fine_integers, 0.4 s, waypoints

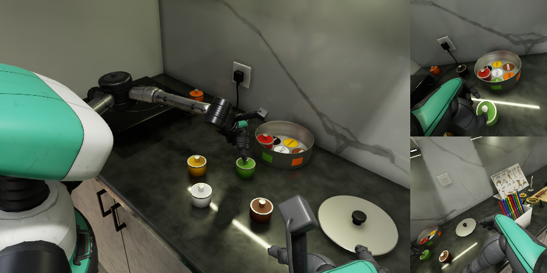R 454 -220 1170, 22 77 -59, 95 -31 -5, 96, tips 15 -12 123, 21 106 124, 4 106 125, -13 107 122, -28 104 102. L 573 262 960, 24 -14 -96, -51 -86 0, 22, tips 15 -21 124, 15 -73 125, 7 -43 74, -9 -40 66, -21 -39 60. Base. Camera 223 -429 1552, 25 78 -58, 95 -30 1
45361,-22048,117018,-19505,-13829,-9442,9600,1495,-1204,12306,2112,10565,12424,395,10633,12532,-1255,10668,12163,-2813,10437,10222,57281,26201,96049,29350,-8006,4117,2211,1498,-2108,12431,1515,-7323,12495,655,-4315,7402,-949,-3976,6558,-2139,-3935,5962,0,0,0

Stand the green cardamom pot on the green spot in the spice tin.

45359,-22038,117017,-19504,-13830,-9443,9600,1492,-1200,12307,2113,10562,12425,393,10631,12533,-1256,10666,12164,-2814,10435,10224,57304,25667,93495,29348,-8009,4108,1114,1508,-2969,12434,1524,-6727,12499,651,-4315,7412,-954,-3976,6568,-2080,-3920,5918,-29,5,0
